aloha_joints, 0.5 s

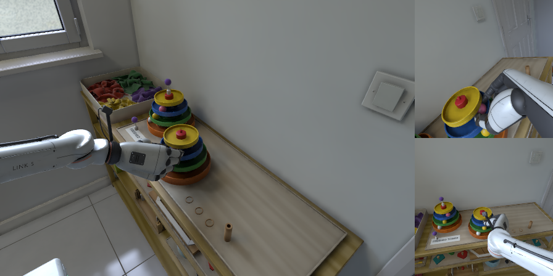R joints -30 -14 131 -92 46 157, 611 149 130, 74 38 -56, 45 -89 0, 16, tips 21 40 177, 21 93 178, 9 61 103, -14 57 93, -30 56 83. Torso joints 288. Base. Camera 315 -412 663, 50 62 -61, 79 -61 2
[-0.515, -0.252, 2.292, -1.607, 0.806, 2.743, 0.11, 0.021, 0.040, 0.177, 0.021, 0.093, 0.178, 0.009, 0.061, 0.103, -0.014, 0.057, 0.093, -0.030, 0.056, 0.083, 0.288, 0.000, 0.000, 0.000]

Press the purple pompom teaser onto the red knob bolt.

[-0.517, -0.293, 2.306, -1.577, 0.813, 2.700, 0.12, 0.022, 0.040, 0.177, 0.021, 0.092, 0.178, 0.009, 0.061, 0.105, -0.014, 0.057, 0.094, -0.030, 0.056, 0.084, 0.288, 0.000, 0.000, 0.000]
